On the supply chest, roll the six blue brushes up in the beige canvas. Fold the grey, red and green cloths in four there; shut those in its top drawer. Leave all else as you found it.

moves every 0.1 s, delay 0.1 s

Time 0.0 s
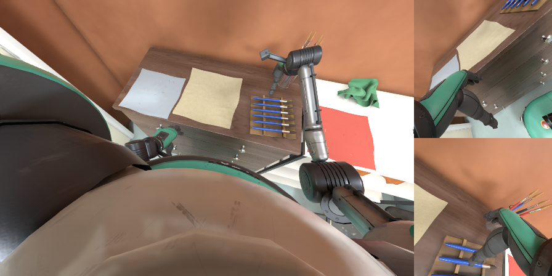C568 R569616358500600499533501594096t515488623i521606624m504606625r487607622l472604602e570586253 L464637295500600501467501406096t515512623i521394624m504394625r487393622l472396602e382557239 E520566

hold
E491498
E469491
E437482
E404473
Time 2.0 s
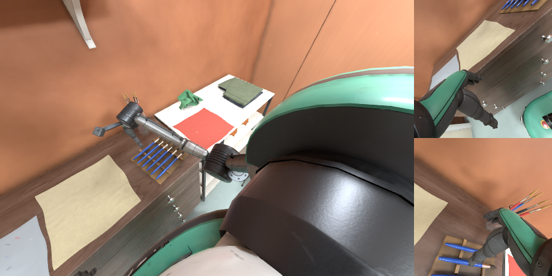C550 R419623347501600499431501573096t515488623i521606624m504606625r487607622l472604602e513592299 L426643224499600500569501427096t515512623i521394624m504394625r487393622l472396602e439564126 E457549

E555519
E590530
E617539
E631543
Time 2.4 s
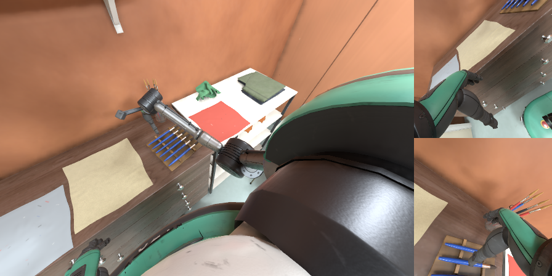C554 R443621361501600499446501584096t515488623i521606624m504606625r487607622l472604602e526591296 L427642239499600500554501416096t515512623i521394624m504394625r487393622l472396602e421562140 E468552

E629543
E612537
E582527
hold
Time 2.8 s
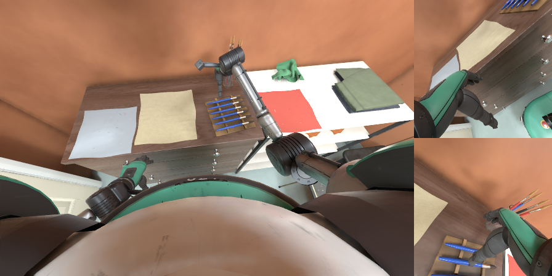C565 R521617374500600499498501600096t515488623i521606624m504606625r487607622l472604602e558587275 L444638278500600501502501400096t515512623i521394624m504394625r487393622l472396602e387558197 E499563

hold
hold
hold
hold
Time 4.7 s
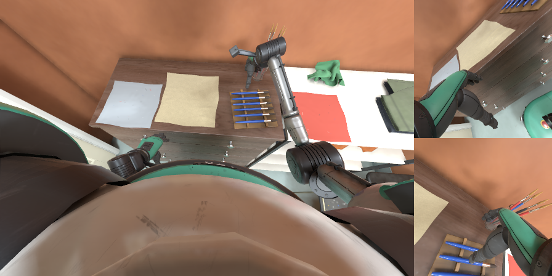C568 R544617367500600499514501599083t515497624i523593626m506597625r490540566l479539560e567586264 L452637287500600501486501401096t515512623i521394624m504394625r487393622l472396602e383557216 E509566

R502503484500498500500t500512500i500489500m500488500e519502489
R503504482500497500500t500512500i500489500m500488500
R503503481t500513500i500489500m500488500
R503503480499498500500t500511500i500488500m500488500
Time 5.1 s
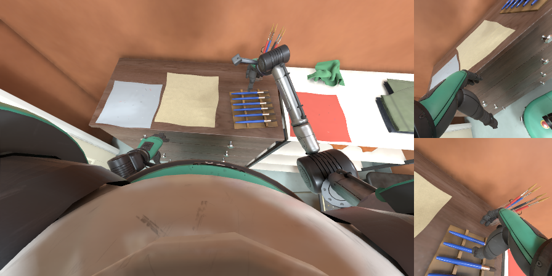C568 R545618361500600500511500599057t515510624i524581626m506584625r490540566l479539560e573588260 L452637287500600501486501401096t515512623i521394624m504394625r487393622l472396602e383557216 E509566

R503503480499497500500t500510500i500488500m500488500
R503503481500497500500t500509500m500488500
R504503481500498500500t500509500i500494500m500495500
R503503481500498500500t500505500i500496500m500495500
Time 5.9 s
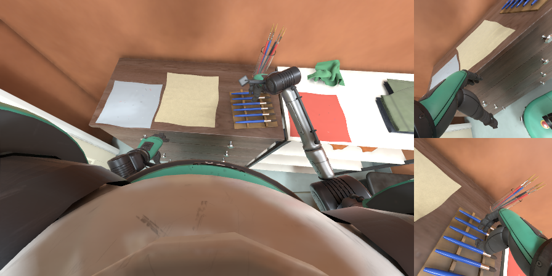C568 R548620343500600500503500600022t515527624i524564626m506565625r490540566l479539559e580592244 L452637287500600501486501401096t515512623i521394624m504394625r487393622l472396602e383557216 E509566

R503503481500497500500t500501500i500501500r499500500l500500501
R503503481499497500500r500500501l500500501
R503503481499498500500
R503503481500498500500
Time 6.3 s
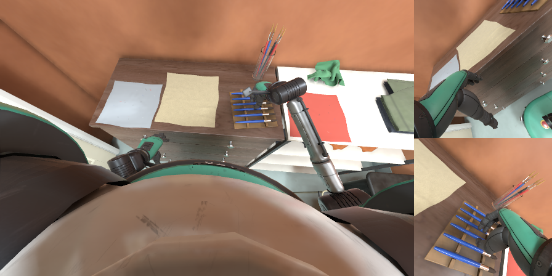C568 R549622335500600500500500600019t515530624i524564625m506564625r490540566l478539560e584592236 L452637287500600501486501401096t515512623i521394624m504394625r487393622l472396602e383557217 E509566

R503503481500498500500
R503503481500498500500
R503503483500498500500
R502503486500498500500
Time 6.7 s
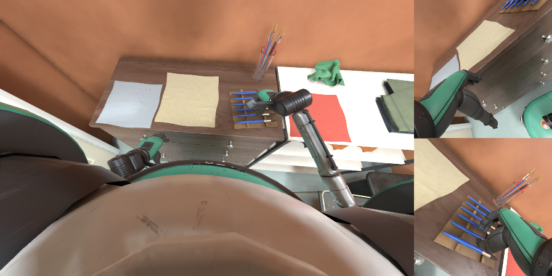C568 R551623327500600500497500600019t515530624i524564625m506564625r490540567l478539560e588591228 L452637287500600501486501401096t515512623i521394624m504394625r487393622l472396602e383557217 E509566

R502502488499498500500
R502501490
R501501493500499500500
hold
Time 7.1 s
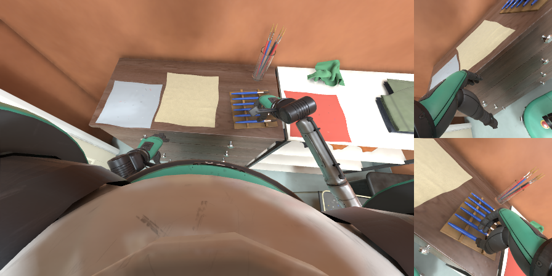C568 R552624322500600500494500600019t515530624i524564625m506564625r490540567l478539560e590590223 L452637287500600501486501401096t515512623i521394624m504394625r487393622l472396602e383557216 E509566

hold
hold
R500501500
R501503500
R502505501
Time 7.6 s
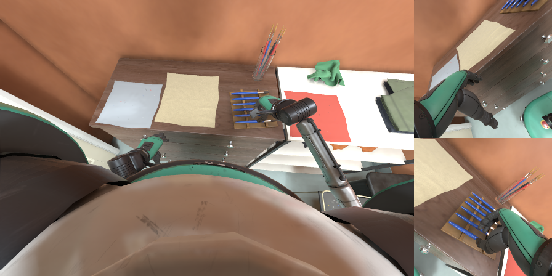C568 R552624321500600500494500600019t515530624i524564625m506564625r490540567l478539560e591590222 L452637287500600501486501401096t515512623i521394624m504394625r487393622l472396602e383557216 E509566

R502505501
R501505501
R501505501
R501505500
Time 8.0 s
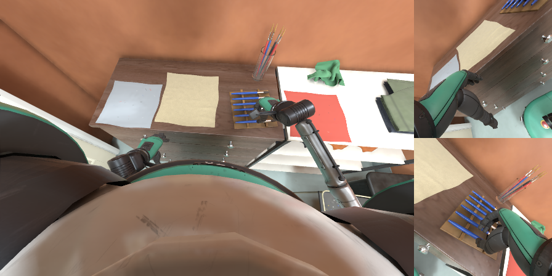C568 R552627322500600500494500600019t515530624i524564625m506564625r490540567l478539560e590590222 L452637287500600501486501401096t515512623i521394624m504394625r487393622l472396602e383557216 E509566

R501506500
R501506500
R500505500
R500505500
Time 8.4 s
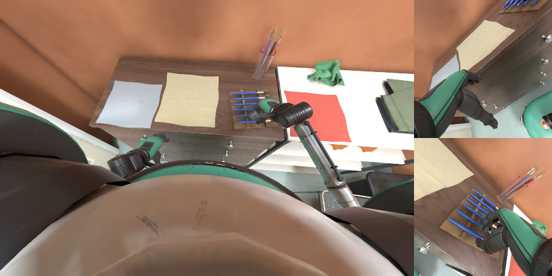C568 R553629322500600500494500600019t515530624i524564625m506564625r490540567l478539560e590590221 L452637287500600501486501401096t515512623i521394624m504394625r487393622l472396602e383557217 E509566

R500505500
R500506500
R500506500
R500505500
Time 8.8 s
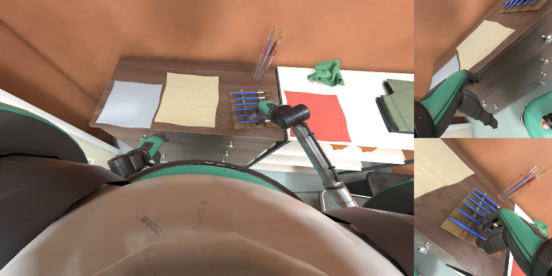C568 R553632322500600500494500600019t515530624i524564625m506564625r490540567l478539560e590590221 L452637287500600501486501401096t515512623i521394624m504394625r487393622l472396602e383557216 E509566

R500505500
R500505500
R500504500
hold
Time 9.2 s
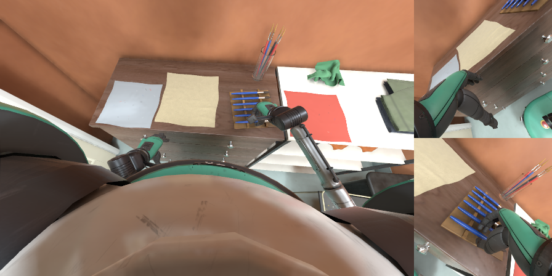C568 R553633322500600500494500600019t515530624i524564625m506563625r490540567l478539560e589590221 L452637287500600501486501401096t515512623i521394624m504394625r487393622l472396602e383557217 E509566

R500500500
Rm501502500
hold
hold
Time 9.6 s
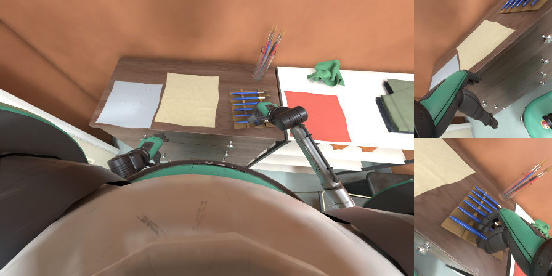C568 R553633322500600500494500600019t515530624i524564625m506564625r490540567l478539560e589591220 L452637287500600501486501401096t515512623i521394624m504394625r487393622l472396602e383557216 E509566

hold
Rm500501501
hold
hold
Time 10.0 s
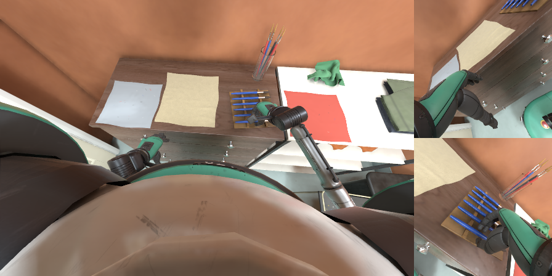C568 R553633322500600500494500600020t515530624i524564625m507565625r490540567l478539560e589591221 L452637287500600501486501401096t515512623i521394624m504394625r487393622l472396602e383557217 E509566

R501501499503500500500
R501502498506500500500m499501500
R501502498507500500500
R500502498507500500500
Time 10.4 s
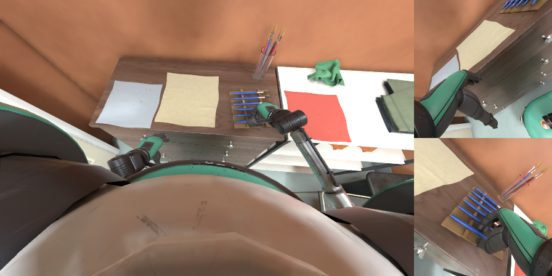C568 R553634322500600506494494600020t515530624i524564625m506565625r490540567l478539560e590590218 L452637287500600501486501401096t515512623i521394624m504394625r487393622l472396602e383557216 E509566

R500502499507500500500
R500501499507500500500m500499500
R499501499507500501500
R499502498507500501500
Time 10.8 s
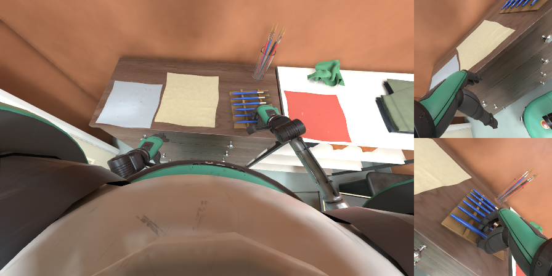C568 R553635322500599516494484598020t515530624i524564625m506565625r490540567l478539560e589590213 L452637287500600501486501401096t515512623i521394624m504394625r487393622l472396602e383557216 E509566

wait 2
Rt500498501
hold
Rt500501501i500497500m501497500
Rt500504500i500496500m501495500
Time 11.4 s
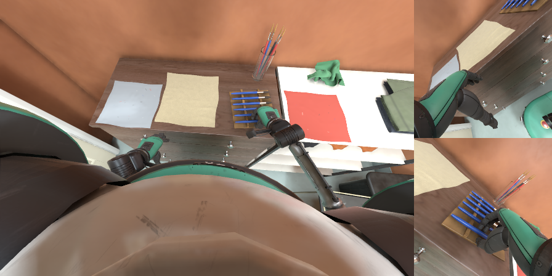C568 R553635322499598521494479598019t515530624i524564625m506564625r490540567l478539560e588590209 L452637287500600501486501401096t515512623i521394624m504394625r487393622l472396602e383557217 E509566

Rt500505500i500495500m500495500
Rt500505500i500495500m500495500
Rt500504500i500501500m500500499
Rt500505500i500501500
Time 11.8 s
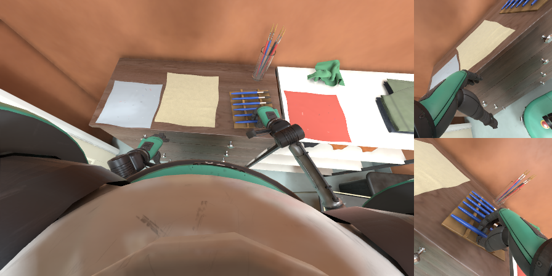C568 R553635322499598521494479598010t515535624i524560626m506560626r490540567l478539560e588590210 L452637287500600501486501401096t515512623i521394624m504394625r487393622l472396602e383557217 E509566

Rt500504499i499496499m500496499r500500499l500500499
Rt501508497i499492498m499492498r500500497l501500497
Rt501512495i498490497m499490497
Rt501513495r500500497l501501497
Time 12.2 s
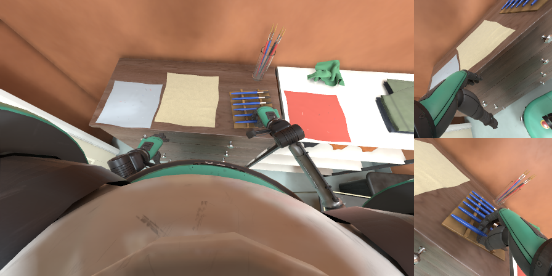C568 R553635322499598521494479598008t515537625i524560626m507560626r490540565l478539559e588590210 L452637287500600501486501401096t515512623i521394624m504394625r487393622l472396602e383557217 E509566

Rr500500497l501500497
R501500500r500500497l501500498
Rr500500497l500500498
hold
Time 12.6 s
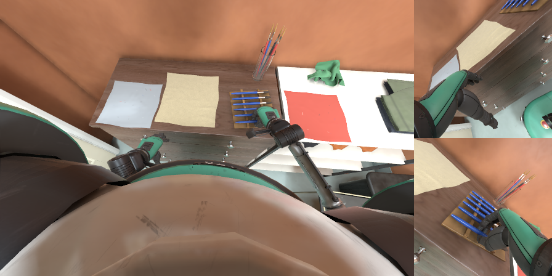C568 R553635322499598521494479598006t515537624i523559625m506559626r490540561l479539555e588590210 L452637287500600501486501401096t515512623i521394624m504394625r487393622l472396602e383557217 E509566

Rr500501497l500500498
hold
Rr500501498l500501498
hold
Rr500501499
R500498500
R500489500m500493497r499501499l500501499
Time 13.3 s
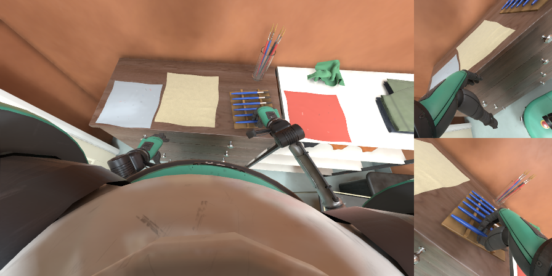C568 R553635322499598521494479598007t515537624i523558625m506558625r490541557l478541552e588590210 L452637287500600501486501401096t515512623i521394624m504394625r487393622l472396602e383557217 E509566

R498481500
R490479503
R481481506r500501499
R468485511
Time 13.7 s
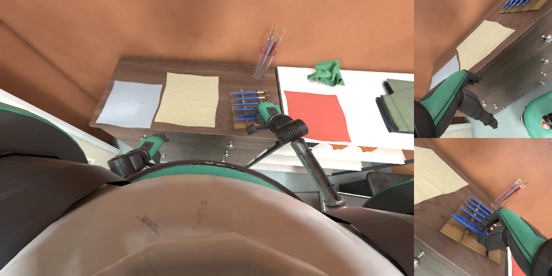C568 R550628322499598521494479598007t515537624i523558625m507558625r490542556l478542551e588590211 L452637287500600501486501401096t515512623i521394624m504394625r487393622l472396602e383557217 E509566

R458489514
R457494515500502500500
R459498515501503500500
R460499515501503500500
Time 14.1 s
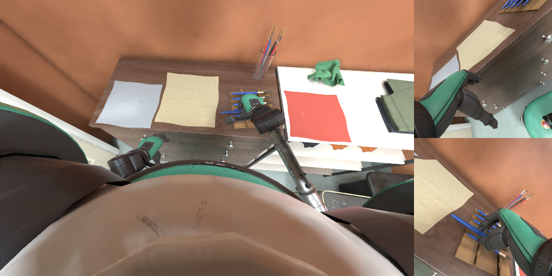C568 R533624328499598521496479598007t515537624i523558625m507558625r490543556l478542551e576596219 L452637287500600501486501401096t515512623i521394624m504394625r487393622l472396602e383557216 E509566

R460500515501503500500e476505526
R460501516500503500500e490500535
R460501517500503500500e495497541
R460501516500503501500e495494543
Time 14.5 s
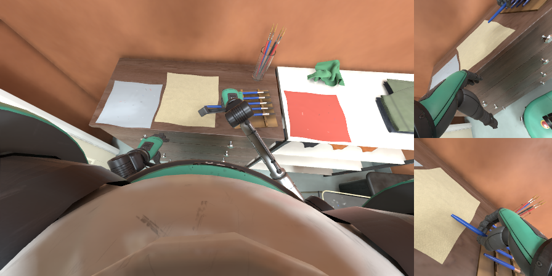C568 R516624335501598521501479598007t515537624i523558625m507558625r490543556l478542551e566598231 L452637287500600501486501401096t515512623i521394624m504394625r487393622l472396602e383557217 E509566

R460502515500503501500e492492542
R461501514500504500500e483491536
R461501513501504500500e472493526
R460502511501503501500e466494518
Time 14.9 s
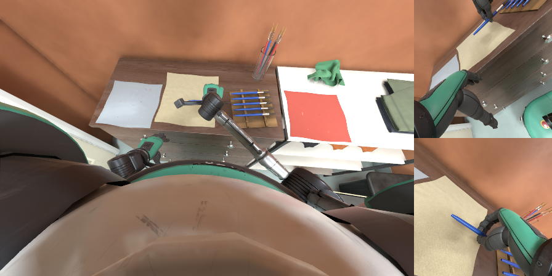C568 R498625341502598522506478597007t515537624i523558625m507558625r490543556l478542551e561595249 L452637287500600501486501401096t515512623i521394624m504394625r487393622l472396602e383557216 E509566

R460504509500502501500e470491520
R460507507500501500500e477485528
R462511506500501500500e482482530
R471514505e485484524
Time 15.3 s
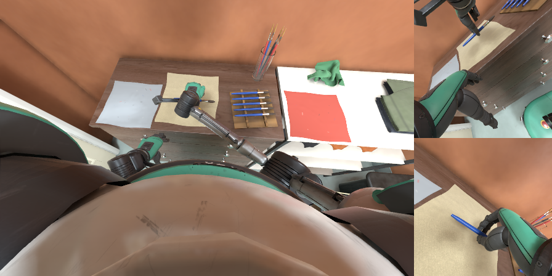C568 R480628345503597522509478597007t515537624i523558625m507558625r490543556l478542551e548591259 L452637287500600501486501401096t515512623i521394624m504394625r487393622l472396602e383557217 E509566

R480516503i500493498m499493497e489488516
R490516501e496492511
R498514500e501495508
R501508500e502497504
